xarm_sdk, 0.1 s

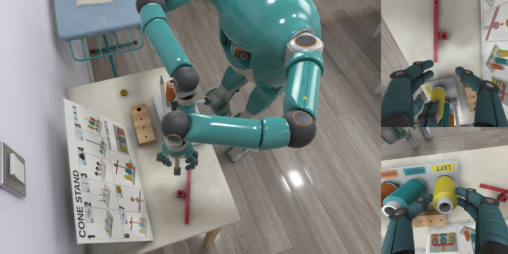R 480 124 109, 0 0 -100, 39 92 0, 42, tips 0 -30 145, 12 29 146, -12 29 147. L 594 238 132, -1 1 -100, 78 -62 -1, 42, tips 0 30 145, 12 -29 147, -12 -29 147. Base. Camera 784 523 964, -31 -38 -87, -79 61 2
right.set_servo_cartesian([480.1, 123.6, 109.5, 179.9, 0.3, 157.0])
right.set_gripper_position(283)
right.move_thumb(0.0, -30.4, 145.1)
right.move_index(11.5, 28.5, 146.2)
right.move_middle(-11.5, 28.8, 146.6)
left.set_servo_cartesian([594.0, 237.6, 131.6, -179.4, -0.1, 51.4])
left.set_gripper_position(283)
left.move_thumb(0.0, 29.8, 145.3)
left.move_index(11.5, -29.2, 146.9)
left.move_middle(-11.5, -29.2, 146.6)
base.move(0.0, 0.0, 0.0)

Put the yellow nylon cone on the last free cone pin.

right.set_servo_cartesian([479.9, 123.6, 109.3, 180.0, 0.2, 157.0])
right.set_gripper_position(310)
right.move_thumb(0.0, -31.8, 145.1)
right.move_index(11.5, 31.1, 146.2)
right.move_middle(-11.5, 31.4, 146.6)
left.set_servo_cartesian([593.8, 237.6, 131.9, -179.4, -0.1, 51.4])
left.set_gripper_position(279)
left.move_thumb(0.0, 30.0, 145.3)
left.move_index(11.5, -29.3, 146.9)
left.move_middle(-11.5, -28.9, 146.6)
base.move(0.1, 0.0, 0.0)
